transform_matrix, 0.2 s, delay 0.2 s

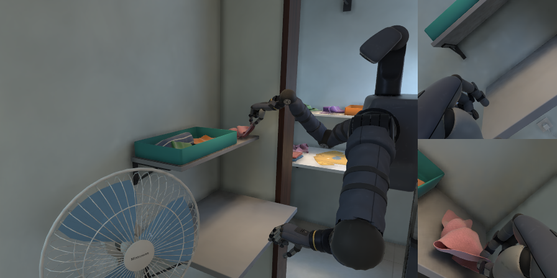R 617 -266 1188, 41 -14 -90, 91 -7 42, 0, tips 15 38 124, 17 53 125, 7 44 66, -10 42 58, -22 41 53. L 309 207 857, 58 -6 -81, -80 9 -59, 33, tips 15 -13 124, 15 -80 125, 6 -44 74, -10 -40 66, -21 -39 59. Base. Camera 24 1109 1419, 51 -83 -21, -85 -52 0
right matrix: 0.117 0.907 0.405 0.617 0.988 -0.066 -0.137 -0.266 -0.098 0.416 -0.904 1.188; gripper: 0.000; thumb: 0.015 0.038 0.124; index: 0.017 0.053 0.125; middle: 0.007 0.044 0.066; ring: -0.010 0.042 0.058; little: -0.022 0.041 0.053
left matrix: -0.107 -0.805 0.584 0.309 -0.994 0.086 -0.064 0.207 0.001 -0.587 -0.809 0.857; gripper: 0.033; thumb: 0.015 -0.013 0.124; index: 0.015 -0.080 0.125; middle: 0.006 -0.044 0.074; ring: -0.010 -0.040 0.066; little: -0.021 -0.039 0.059
base: 0.000 0.000 0.000

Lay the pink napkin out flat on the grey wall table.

right matrix: 0.100 0.870 0.482 0.625 0.993 -0.058 -0.100 -0.251 -0.059 0.489 -0.870 1.230; thumb: 0.016 0.041 0.123; index: 0.018 0.050 0.124; middle: 0.007 0.044 0.067; ring: -0.010 0.041 0.059; little: -0.022 0.041 0.054
left matrix: -0.107 -0.805 0.584 0.309 -0.994 0.086 -0.064 0.208 0.001 -0.587 -0.809 0.857; gripper: 0.034; index: 0.015 -0.079 0.125; middle: 0.006 -0.044 0.073; little: -0.022 -0.040 0.059
